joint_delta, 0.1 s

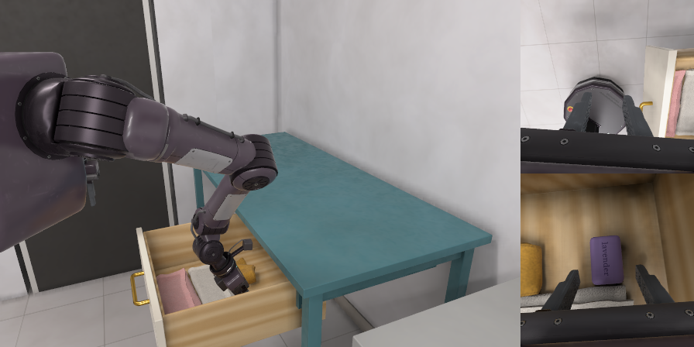R joints 64 28 -121 75 -46 -43 7, 486 -256 689, 36 -37 -85, -72 -69 0, 73. L joints 101 55 -117 112 -71 -1 1, 429 248 927, 0 0 -100, 57 -82 0, 40. Torso joints 777. Base. Camera -326 -629 1383, 87 35 -35, 37 -93 -3

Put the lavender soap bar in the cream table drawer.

R524526534586411464559500 L499500500499501500500500 B500500500
